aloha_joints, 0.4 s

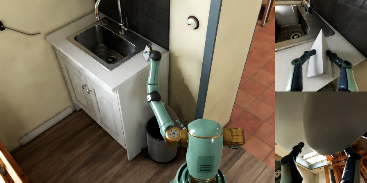R joints 47 18 -79 88 -104 -22 -20, 423 134 472, 57 82 4, -33 27 -90, 66, tips 0 -39 97, 0 38 97. L joints 121 27 -33 54 24 -84 109, 669 305 951, 85 27 -46, 31 -95 0, 17, tips 0 14 96, 0 -14 97. Torso joints 22. Camera -797 248 2115, 69 7 -72, 4 -100 -6
[2.113, 0.464, -0.583, 0.949, 0.424, -1.463, 1.898, 0.20, 0.000, 0.014, 0.096, 0.000, -0.014, 0.097, 0.824, 0.323, -1.376, 1.541, -1.816, -0.381, -0.347, 0.80, 0.000, -0.039, 0.097, 0.000, 0.038, 0.097, 0.022]

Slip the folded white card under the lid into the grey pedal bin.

[2.183, 0.460, -0.553, 0.951, 0.469, -1.526, 1.827, 0.02, 0.000, 0.005, 0.093, 0.000, 0.000, 0.091, 0.825, 0.323, -1.376, 1.540, -1.816, -0.380, -0.347, 0.76, 0.000, -0.039, 0.097, 0.000, 0.035, 0.098, 0.022]
